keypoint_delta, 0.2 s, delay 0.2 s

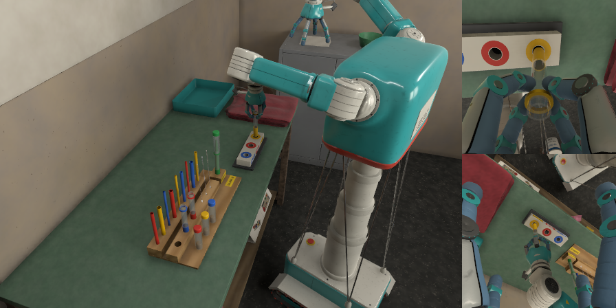R 302 426 1352, 0 100 0, -47 0 -88, 126, tips 0 -73 123, 72 0 123, 0 72 123, -72 0 123. L 101 743 1302, 5 99 13, -44 -9 89, 13, tips 0 13 122, 13 0 122, 0 -13 122, -13 0 122. Base. Camera 903, 0 59 81, 100 1 0

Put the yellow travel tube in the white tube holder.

R500500500 L500512499506501489495498512t500483490i476500485m500524484r524500484 B500500500
